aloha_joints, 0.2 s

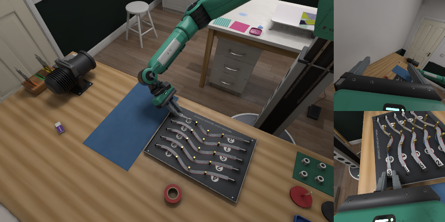R joints 3 51 -13 75 -80 83 -106, 449 -442 18, -3 73 -68, 100 4 -1, 16. L joints 43 41 -32 115 -102 39 -4, 630 98 494, 53 -84 -9, -83 -54 12, 110. Torso joints 827. Camera 876 -192 710, -47 -34 -81, -57 82 -2
[0.758, 0.709, -0.552, 2.014, -1.778, 0.675, -0.072, 1.00, 0.050, 0.882, -0.226, 1.313, -1.402, 1.447, -1.844, 0.15, 0.827]

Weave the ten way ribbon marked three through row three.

[0.758, 0.709, -0.552, 2.015, -1.778, 0.675, -0.072, 1.00, 0.137, 0.865, -0.278, 1.246, -1.425, 1.517, -1.902, 0.00, 0.827]
